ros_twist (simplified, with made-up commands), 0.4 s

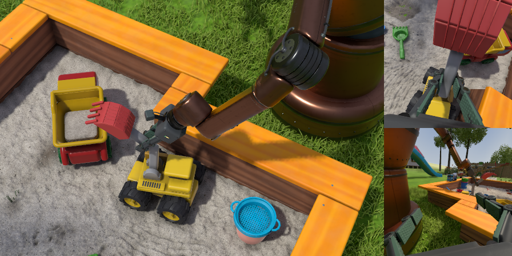R 466 -66 400, -29 96 -7, 90 29 33, 138. L 606 616 341, 58 1 -81, 2 -100 0, 24. Camera 309 1467 1667, 10 -57 -81, -98 -19 2

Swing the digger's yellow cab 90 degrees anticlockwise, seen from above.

right_twist: {linear: {x: 0.000, y: 0.000, z: 0.000}, angular: {x: 0.00, y: 0.00, z: 0.00}}
right_gripper: {position: 0.138}
left_twist: {linear: {x: -0.010, y: 0.039, z: 0.001}, angular: {x: 0.00, y: 0.00, z: 0.70}}
left_gripper: {position: 0.015}
